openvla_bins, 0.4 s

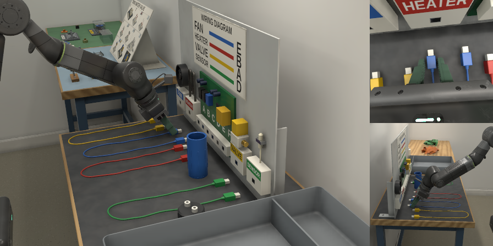R -42 19 1475, 53 71 46, 29 36 -89, 25. Base. Camera 1470, -5 -92 -39

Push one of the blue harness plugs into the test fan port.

127 127 127 128 128 128 0 128 128 128
